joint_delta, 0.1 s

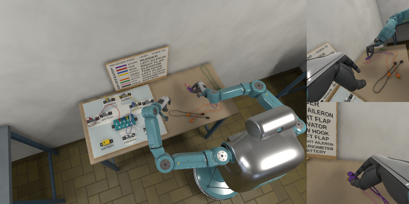R joints 99 -5 -90 83 35 -83 125, 589 141 107, 31 43 -85, 90 -43 12, 4, tips 16 33 125, 16 60 126, 7 44 65. L joints 112 82 -75 90 126 -80 -23, 470 389 242, -4 -31 -95, -75 63 -17, 15, tips 15 -26 124, 15 -68 125, 7 -44 75. Torso joints 227. Base. Camera 25 622 1356, 41 -13 -90, -33 -94 -2

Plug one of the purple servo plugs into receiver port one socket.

R533515504488560479391496t500509498i501490497m500500500 L500500500500500501500501t500500500i499500500m500500500 B500500500
